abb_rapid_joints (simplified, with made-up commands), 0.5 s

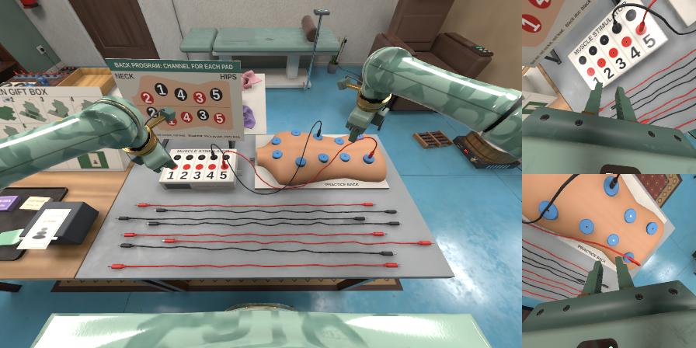R joints 86 42 -82 85 105 -109 27, 574 -283 208, 18 -14 -97, 75 -62 23, 24. L joints 70 57 -72 117 86 -97 36, 491 262 184, 38 0 -92, -72 -62 -30, 24. Torso joints 365. Base. Head 0 53. Camera 131 0 593, 61 0 -80, 0 -100 0
T_ROB_R: MoveAbsJ [86.4,41.6,-81.7,84.8,104.8,-108.7,27.1], v10, fine, tool0;
T_ROB_R: g_MoveTo 24.0;
T_ROB_L: MoveAbsJ [70.1,57.4,-71.9,117.5,86.5,-96.9,36.4], v10, fine, tool0;
T_ROB_L: g_MoveTo 24.4;
Set_torso [364.5];
Set_base [0.0,0.0,0.0];
Set_head [0.0,52.6];

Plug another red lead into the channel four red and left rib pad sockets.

T_ROB_R: MoveAbsJ [88.0,40.7,-90.8,90.3,110.1,-122.6,30.2], v150, fine, tool0;
T_ROB_L: MoveAbsJ [76.0,54.0,-79.8,112.6,98.3,-117.2,33.8], v100, fine, tool0;
Set_base [-0.1,0.0,0.0];
